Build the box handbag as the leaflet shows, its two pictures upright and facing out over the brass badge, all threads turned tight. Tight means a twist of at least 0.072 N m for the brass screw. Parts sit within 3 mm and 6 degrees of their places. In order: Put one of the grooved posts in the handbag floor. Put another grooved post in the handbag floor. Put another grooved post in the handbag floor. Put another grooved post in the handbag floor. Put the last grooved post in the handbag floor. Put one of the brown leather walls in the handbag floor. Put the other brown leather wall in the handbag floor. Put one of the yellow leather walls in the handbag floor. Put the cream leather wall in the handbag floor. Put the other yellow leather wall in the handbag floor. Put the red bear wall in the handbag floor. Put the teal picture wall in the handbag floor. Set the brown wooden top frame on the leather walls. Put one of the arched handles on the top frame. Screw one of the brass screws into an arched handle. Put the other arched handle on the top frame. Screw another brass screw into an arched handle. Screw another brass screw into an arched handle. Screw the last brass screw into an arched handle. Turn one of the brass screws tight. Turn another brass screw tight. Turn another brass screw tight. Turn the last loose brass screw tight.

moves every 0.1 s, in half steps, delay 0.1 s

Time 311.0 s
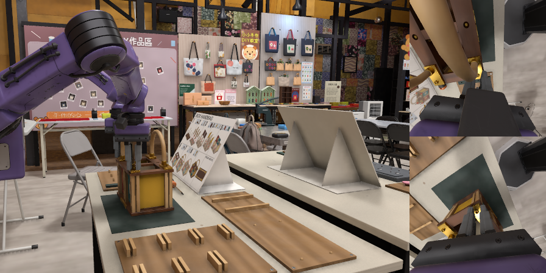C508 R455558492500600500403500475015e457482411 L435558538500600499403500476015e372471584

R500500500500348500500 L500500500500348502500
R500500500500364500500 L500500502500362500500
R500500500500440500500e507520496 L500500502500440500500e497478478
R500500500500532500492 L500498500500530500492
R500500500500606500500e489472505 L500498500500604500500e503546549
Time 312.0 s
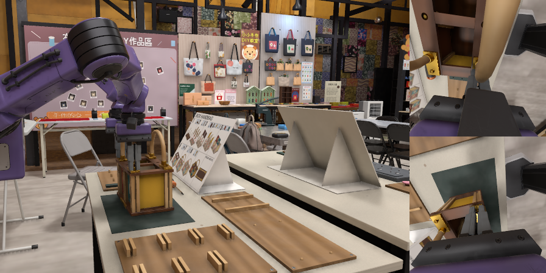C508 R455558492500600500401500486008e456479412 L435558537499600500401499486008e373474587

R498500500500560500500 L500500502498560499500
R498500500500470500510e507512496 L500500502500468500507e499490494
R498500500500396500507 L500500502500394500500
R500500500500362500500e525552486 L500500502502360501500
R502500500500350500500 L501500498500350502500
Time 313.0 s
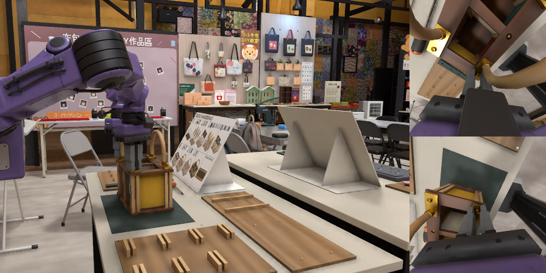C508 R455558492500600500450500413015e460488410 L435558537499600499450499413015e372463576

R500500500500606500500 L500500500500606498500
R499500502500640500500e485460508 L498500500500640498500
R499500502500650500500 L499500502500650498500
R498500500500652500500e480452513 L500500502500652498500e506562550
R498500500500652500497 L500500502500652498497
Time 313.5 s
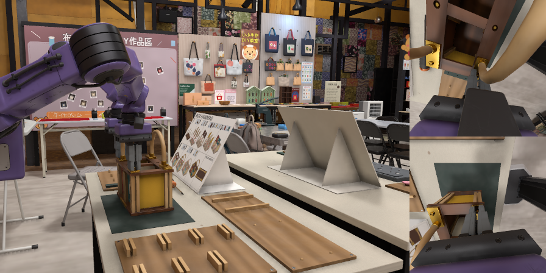C508 R455558492500600500406500465008e457481411 L435558537499600499406499466008e372472585

R498500500500638500500e477454514 L500500502500636498500
R498500500500560500500 L500500502500560498500
R498500500500470500507 L500500502500470500507e499492496
R498500500500396500500e520540487 L500500502500396500500
R498500500500360500500 L500500500500360502500
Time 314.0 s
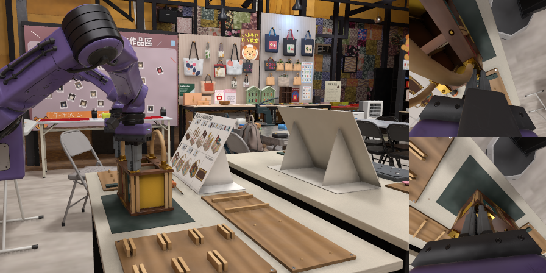C508 R455558492500600500401500515008e455478412 L435558538499600499401499515015e373476588

R498500500500348500500 L500500500500350502500
R498500500500346500500e520552491 L500500500500348502500e494440450
R500500500500346500500 L500498502500348500500
R502500500500362500500 L500500502500362500500e494450450
R502500500500436500500 L500500502500436500500
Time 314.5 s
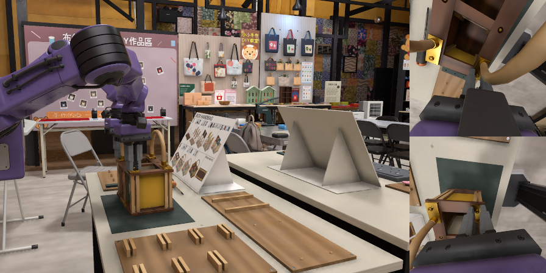C508 R455558492500600500436500423015e459487410 L435558537500600499436499423015e372464578

R500500500500522500492e498496500 L500500500500522500492
R499500502500594500500 L498500500500592500500
R499500502500626500500e487466507 L500500500500624500500e506552550
R499500502500636500500 L500500500500636498500
R499500502500638500497e484458510 L500500502500638498497
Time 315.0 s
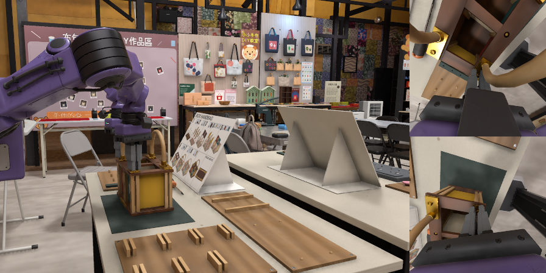C508 R455558492500600500419500441008e458484410 L435558537499600499419499441008e372470583

R499500502500640500500 L500500502500638498500
R499500502500634500500e480456513 L500500502500632498500e505554536
R499500502500598500500 L500500502500596498500
R499500502500556500500
hold
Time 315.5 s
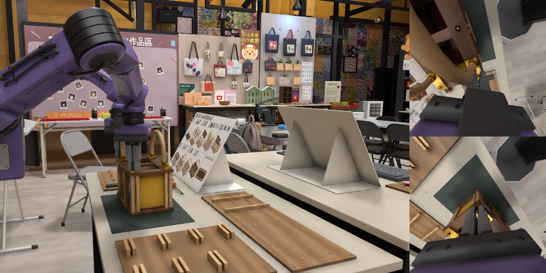C508 R455558492500600500402500522008e455476412 L434558537499600500403499522008e373478589

L502500501500506500500
hold
hold
hold
R500500502
hold
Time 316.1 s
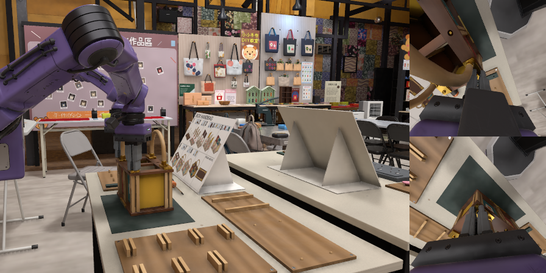C508 R455558492500600500404500527008e454476413 L434558537499600500404499528008e373479589

hold
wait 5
R500500502500458500507 L500500502500456500507
R500500502500416500500e514530490 L500500502500414500500
R500500502500380500500 L500500502500378500500
R500500500500368500500 L500498498500366500500e494450465
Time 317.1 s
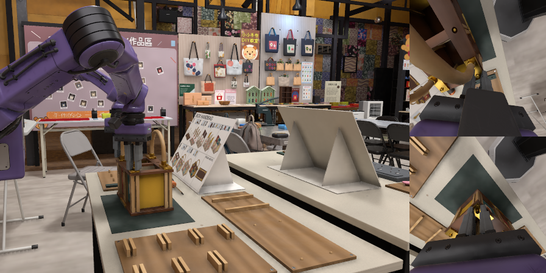C508 R455558492500600500400500503015e456479412 L435558538499600499400499503015e373475587

R500500498500364500500 L500498498500362502500
R500500500500362500500e520548489 L498500499500362502500
R500500500500362500500 L498500500500362502500
R502500500500376500500 L499500502500376500500e495454454
R502500500500450500500 L500498500500450500500
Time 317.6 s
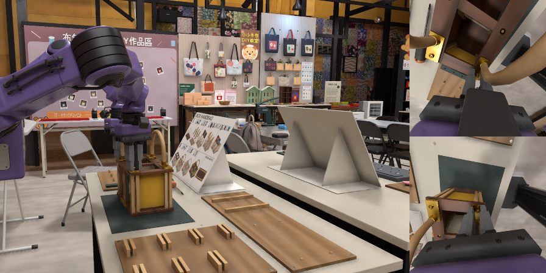C508 R455558492500600500439500421015e460488410 L434558537499600499438499421015e372464577

R500500500500536500492e496490501 L500498500500536500492
R499500502500608500500 L498500500500608500500
R499500504502640500500e485460508 L500500502500640498500e505558554
R499500504500652500500 L500500502500652498500
R501500504500654500497e480452513 L500500502498654499497
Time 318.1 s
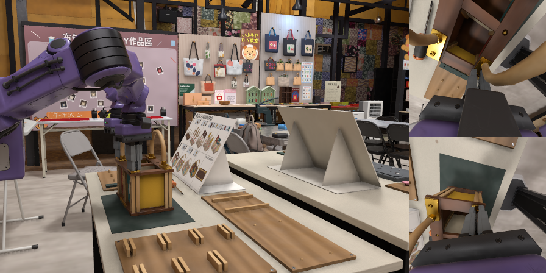C508 R455558492500600500416500446008e458483410 L434558537499600500416499446008e372470583

R501500504500656500500 L500500502498654499505
R501500504500640500500e479456513 L500500502498636499500e503558538
R501500504500562500500 L500500502500560498500
R501500504500472500507 L500500502500468500510
R501500504500398500500e518538489 L500500502500396500507e496462474
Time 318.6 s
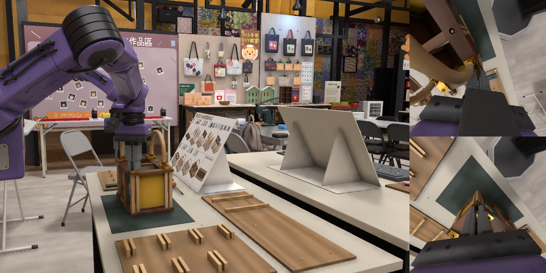C508 R455558492500600500403500525008e455477412 L434558537500600499403500526018e373478589

R501500504500364500500 L500502500500360502500
R500500500500352500500 L500500500500350502500e496446458
R500500498500348500500 L500500500500348502500
R500500498500348500500e520552489 L500498500500348502500
R500500500500362500500 L500500500500364502500
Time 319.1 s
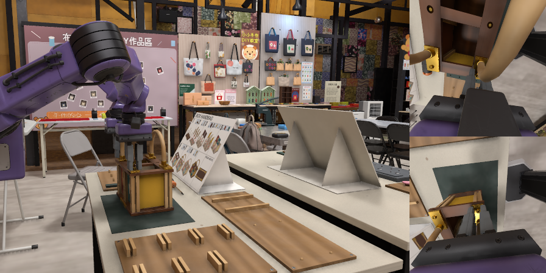C508 R455558492500600500421500438015e459486410 L434558537499600499421499438015e372467580

R500500500500440500500 L500498500500440500500e497480480
R500500500502532500492 L500500500500530500492
R500500500500606500500e488468503 L498500500500604498500
R501500504500640500500 L499500502500640498500
R500500502500650500500e482454511 L499500502500650498500e505562554
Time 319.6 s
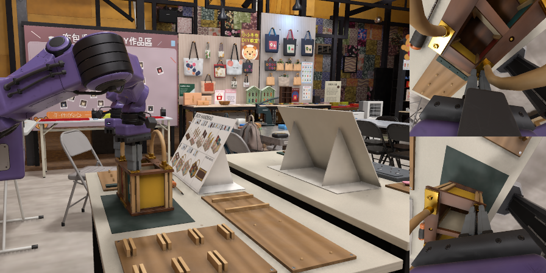C508 R455558492500600500428500431008e458485410 L434558537500600499428499430008e372468582

R500500502500654500497 L499500502500654498497
R500500502500654500500e477450516 L499500502500652500500
R500500502500638500500 L501500504500638498500
R500500502500560500500e491482506 L501500504500560500500
R499500502500470500507 L501500504500470500507e499492494
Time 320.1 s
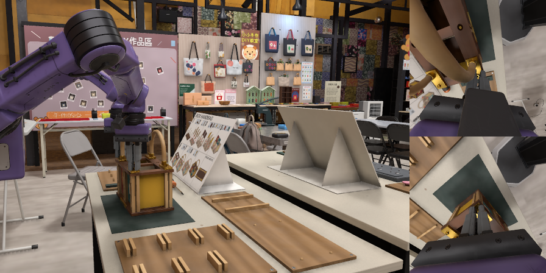C508 R455558492500600500403500523008e454476413 L434558537499600499403500524008e373479589

R500500502500396500500 L501500504500394500500
R500500502500362500500e524550488 L500500500500360502500
R500500500500350500500 L500500498500350502500e496442458
R500500498500348500500 L500500498500348502500
R500500500500348500500 L500500500500348502500
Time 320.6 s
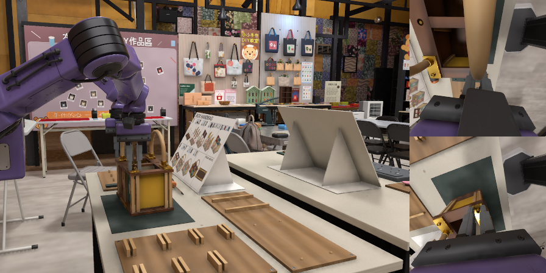C508 R455558492500600500410500456015e458485411 L434558537499600499410499456015e372470583

R500500500500362500500e515542492 L500500502500362500500e494448448
R500500500500440500500 L500498502500440500500
R500500500500530500492 L500500500500530500492
R500500500500606500500e489470505 L500500500500606500500e504544544
R501500504500640498500 L500500502500640498500
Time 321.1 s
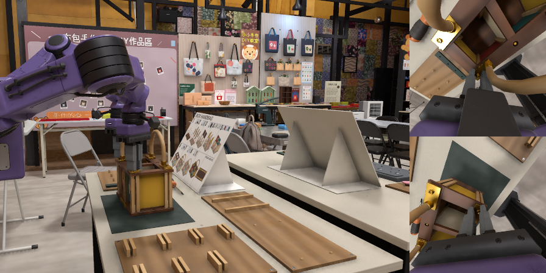C508 R455558492500600500442500418008e459487410 L434558537499600499442499418008e372466579

R501500504500652500500e483458508 L500500502500650498500
R500500502500654498497 L500500502500652498497
R500500502500654500505 L500500502500652498500e504564544
R500500502500638500500 L500500502498638499500
R500500502500562500500e491480506 L500500502500560498500
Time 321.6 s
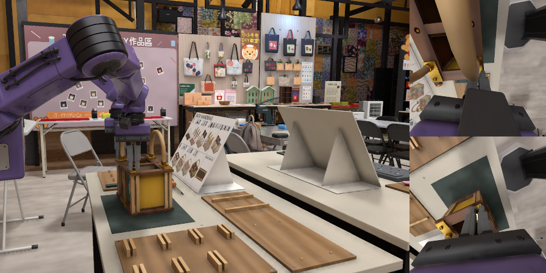C508 R455558492500600500400500506008e455478412 L434558537499600500400499507008e373478589

R500500502500472500510 L500500502500470500507
R500500502500398500507e520538489 L500500502500394500500e496460476
R500500502500362500500 L500500502500360502500
R500500500500350500500e521554487 L500500500500350502500e494446458
R500500500500348500500 L500500500500348502500
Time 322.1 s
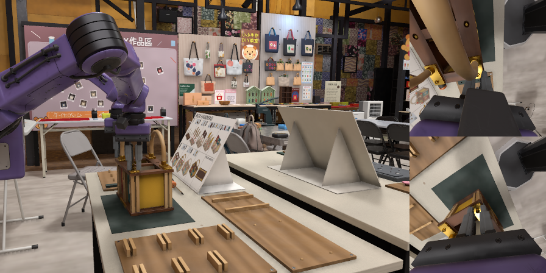C508 R455558492500600500403500475015e458482411 L434558538500600499403499476015e372472585

R500500500500348500500 L500500500500348502500e496442448
R502500500500364500500 L500498500500362502500
R500500500500440500500e507520494 L500498500500440500500
R500500500500530500492 L500500500500530500492
R500500500500604500500e490474502 L500500500500604498500e502544545
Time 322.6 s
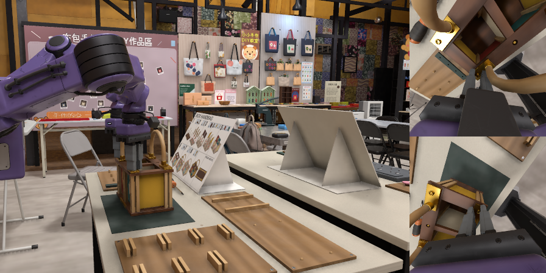C508 R455558492500600500452500412015e460489410 L434558537500600499452499412012e371465578

R501500504501640498500 L499500502500640498500
R500500502500652500500e481454509 L500500502500650498500
R500500502500654500497 L500500502500654498497
R500500502500654500505e477450514 L500500502500652500500e506564544
R500500502500638500500 L500500502500638498500
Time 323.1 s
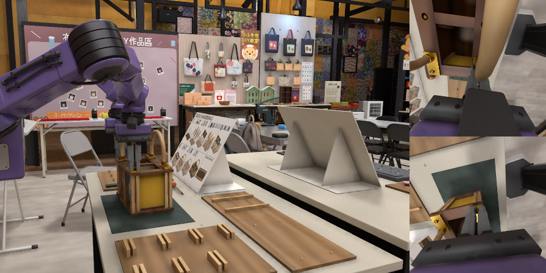C508 R455558492500600500401500485008e456480411 L434558537500600499401499486008e373476587

R500500502500562500500 L500500502500560500500
R500500502500472500510e506512501 L500500502500470500507
R500500502500398500507 L500500502500394500500
R500500500500362500500e523552486 L500500500500360500500e494448466
R501500498500350500500 L500500498500350502500
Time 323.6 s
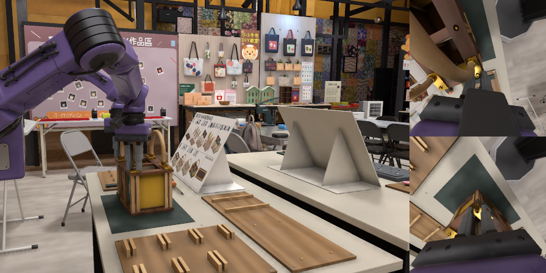C508 R455558492500600500400500496015e457480411 L434558538500600499400500496015e372474587

R500500498500348500500e520550489 L500500500500348502500
R500500500500348500500 L500500500500348502500
R500500502500362500500e515544492 L500500502500362500500e494448450
R500500500500436500500 L500498500500436500500
R500500500500522500492 L500498500500522500492
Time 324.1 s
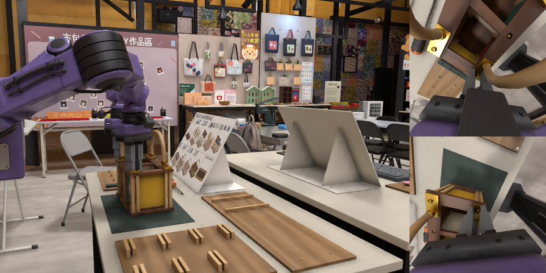C508 R455558492500600500450500413015e460489410 L434558537500600499450499413015e371464577

R500500500500592500500e490474502 L500500502500592500500e504540540
R499500502500626500500 L500500502500626498500
R501500504500636500500e485462508 L500502502500636498500
R501500504500640500500 L500500502500638498500
R501500504500640500497e482456512 L500500502500638498500e505556540
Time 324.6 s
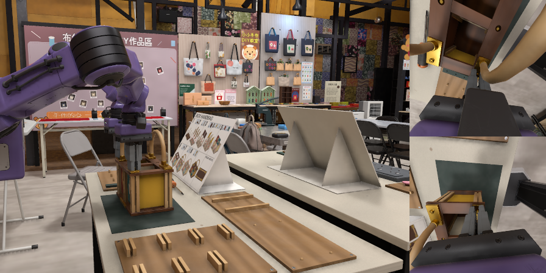C508 R455558492500600500410500457008e457483411 L434558537500600500409500458008e372473585

R501500504500634500500 L500500502498630500497
R501500504500598500500 L500500502498596500500
hold
hold
R501500504500508500500
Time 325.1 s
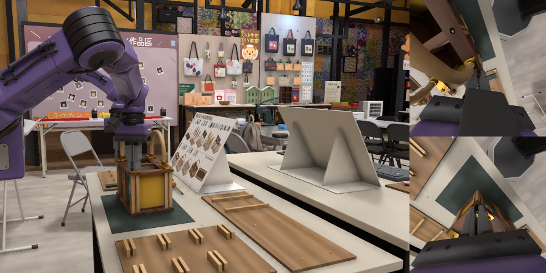C508 R455558492500600500403500525008e455476412 L434558537499600499404499526008e373479590

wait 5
L501502504
hold
hold
R500500502
hold
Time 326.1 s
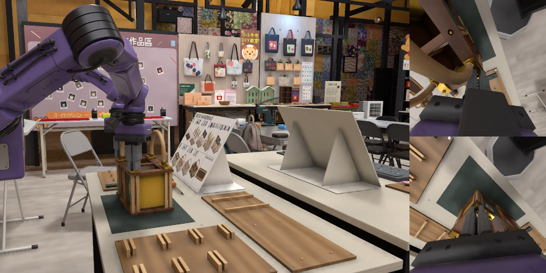C508 R455558492500600500404500528008e455476413 L434558537499600499404499527008e373479590

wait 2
R500500502500458500507 L501500504502458500507
R501500504500416500500e515530492 L501500504502416500500
R500500502500380500500 L500500502502380500500
R500500500500366500500 L500500498500368502500e494450466
R500500498500362500500 L500500498500364502500
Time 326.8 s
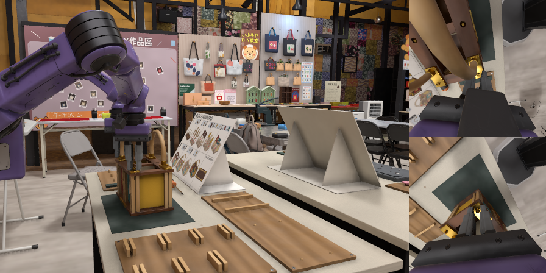C508 R455558493500600500401500485015e457481411 L434558538500600499401500484015e372473586

R500500500500362500500e518546489 L498500499500362502500e496450458
R500500500500362500500 L498500500500362500500
R500500500500376500500 L498500500500376500500
R500500500500450500500e507518494 L500500500500450500500
R500500500500536500492 L500500500500536500492e502518518
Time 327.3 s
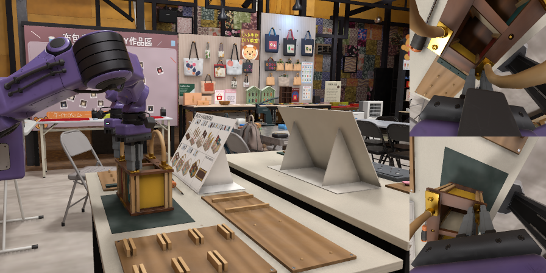C508 R455558492500600500452500412015e460489410 L434558537500600499452499412015e371464577

R500500500500608500500 L500500500500608500500
R500500502500640500500 L499500502500640500500
R500500502500652500500e481452509 L500500502500652498500e504562552
R500500502500654500500 L500500502498652499497
R500500502500654500497e479452513 L500500502498652499505
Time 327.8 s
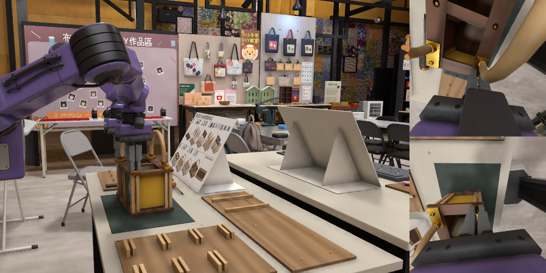C508 R455558492500600500406500465008e457481411 L434558537499600500406499466008e372473586

R500500502500638500505 L500500502498636499500
R500500502500562500500 L500500502500560500500e502526516
R500500502500472500510e506512499 L500500502500470500510
R500500502500398500507 L500500502500396500507
R500500500500362500500e523550486 L500500500500360500500
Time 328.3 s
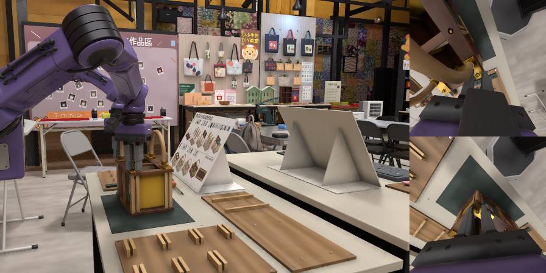C508 R455558492500600500401500514016e456478412 L434558538499600499401500514018e372477589

R501500498500350500500 L500498498500350502500
R500500500500348500500 L498500499500348502500e497442451
R500500500500348500500 L500500500500348502500
R500500502500364500500e517544492 L500500502500362502500
R500500500502440500500 L500500502500440502500
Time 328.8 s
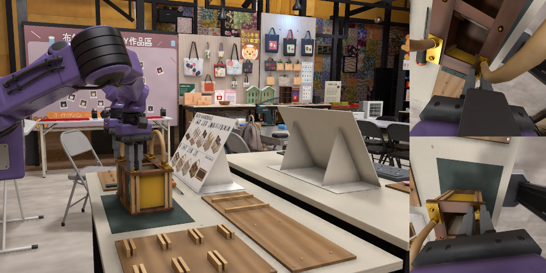C508 R455558492500600500436500423015e459488410 L434558537500600499436499423015e371465579

R500500500502530500492 L500500500500530500492e502516516
R500500500500604500500 L500500500500606498500
R500500502500640498500e484458510 L499500502500640498500
R500500502500652500500 L499500502500650498500
R500500502500654500497 L499500502500652498500e505562546
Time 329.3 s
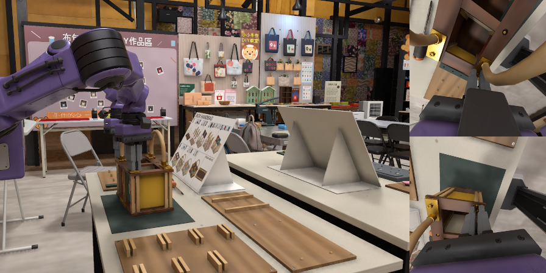C508 R455558492500600500416500446008e458484410 L434558537500600499415499447008e372471584

R500500502500654500500 L500500502500652498497
R500500502500638500500e479454515 L500500502500638498500e505558536
R500500502500562500500 L500500502500560500500
R500500502500470500507 L500500502500468500507
R500500502500396500500e518538489 L500500502500394502500e494462477
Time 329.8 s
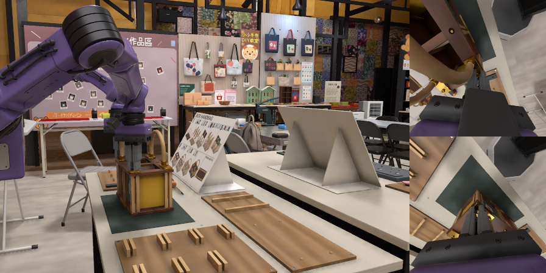C508 R455558492500600500403500526012e455477412 L434558537500600499404500527008e373479590

R500500502500362500500 L500498502500360502500
R502500500500350500500e523554486 L500498500500350502500
R500500500500348500500 L500500500500348502500e495442454
R500500500500348500500 L500500500500348500500
R500500500500364500500 L500500500500362500500
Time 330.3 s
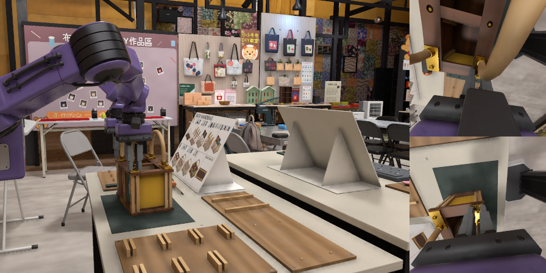C508 R455558492500600500421500438015e459486410 L434558538499600499421499438015e372468582

R500500500500440500500e507520496 L498498500500440500500e497478480
R500500500500530500492 L498500500500530500492
R500500500500604500500 L498500500500606500500
R500500502500640498500e485458508 L500500502500640500500e506558552
R500500502500652498500 L500500502500650498500
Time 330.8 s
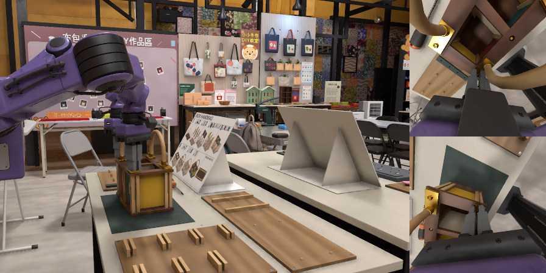C508 R455558492500600500428500430008e459485410 L434558537500600499428499430008e372469582

R500500502500654498497 L500500502500652498497
R500500502500654500505e477450514 L500500502498654499505e504562542
R500500502500638500500 L500500502500638498500
R500500502500562500500 L500500502500560500500
R500500502500470500510e507514496 L500500502500468500510e499492496
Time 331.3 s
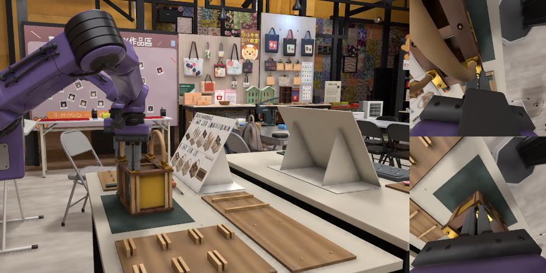C508 R455558492500600500403500523008e455476413 L434558537499600499403500524008e373479590

R500500502500398500507 L500500502500394500507
R500500500500362500500 L500500500500360500500
R502500500502352500500e521552487 L500500498500350502500e495444460
R500500498502348500500 L500500498500348502500
R500500500500348500500e520554487 L500500500500348502500
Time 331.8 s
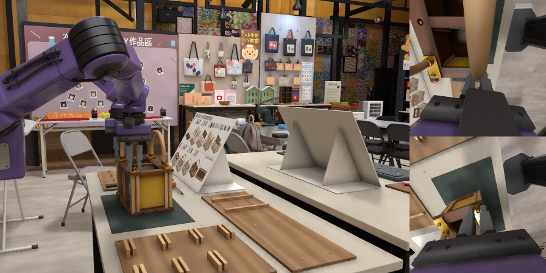C508 R455558492500600500410500456015e458485410 L434558537500600499410499456015e372470584

R500500500500362500500 L500500502500364502500
R500500500500440500500 L500498502500440500500
R500500500500532500492e496490501 L499500502500532500492e500514516
R500500500500606500500 L498500500500606498500
R499500502500640500500e485458508 L499500502500640498500e505560554
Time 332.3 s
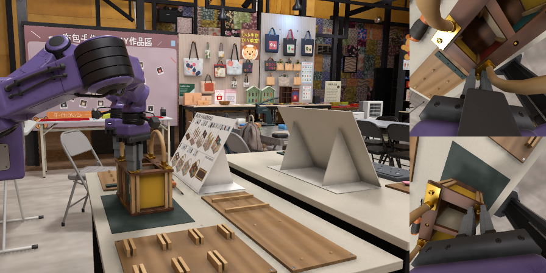C508 R455558492500600500442500419008e459487410 L434558537500600499442499419008e372467581

R500500502500650500500 L500500502500650498500
R500500502500654500497e480452513 L500500502500652500497
R500500502500654500500 L500500502500652498500
R501500504500640500500e479456515 L500500502500636498500e505556536
R501500504500562500500 L500500502498560500500
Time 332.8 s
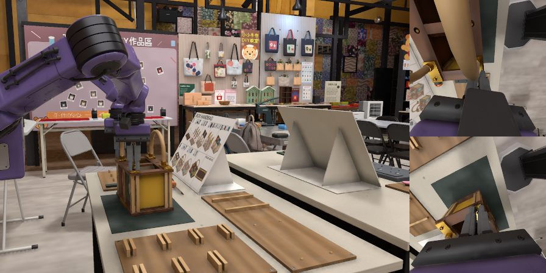C508 R455558492500600500400500506008e455478412 L434558537500600500400500507008e373478589

R501500504500470500507 L500500502500470500507
R501500504500396500500e518538489 L500500502500396502500e496462476
R500500502500362500500 L500500502500360502500
R500500500500352500500 L500500500500350502500e495446460
R500500498500348500500 L500498498500348502500
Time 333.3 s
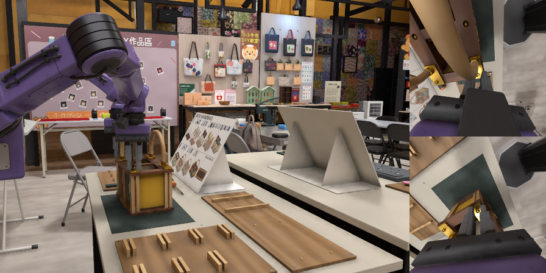C508 R455558492500600500403500475015e458483411 L434558538499600499403499476015e372473586

R500500500500348500500e518550489 L500500500500348500500e494442450
R500500500500362500500 L500500502500362500500
R500500500500436500500 L500500502500436500500
R500500500502522500492e498496499 L500498500500522500492e501510512
R500500500500594500500 L498498500500592500500
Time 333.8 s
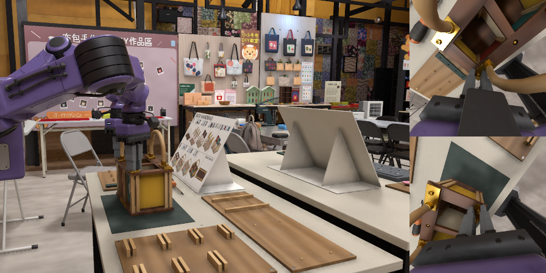C508 R455558492500600500453500412015e460489410 L434558538500600499453499412015e371465579

R500500502500626500500e487464505 L498500500500624498500
R500500502500636500500 L499500502500636498500
R500500502500640498497e484458510 L500500502500638498500e504558544
R500500502500640498500 L500500502500638500497
R500500502500634500500 L500500502500632500500
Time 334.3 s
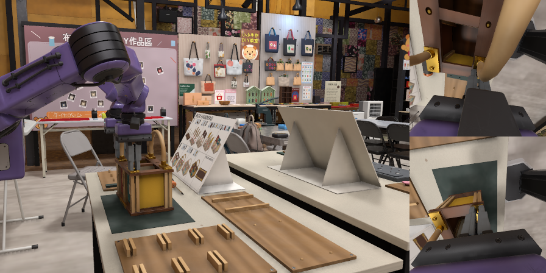C508 R455558492500600500403500475008e457481411 L434558537500600499403500476008e372475587

R500500502500598500500 L500500502500596500500
hold
hold
hold
R502500501500502500500
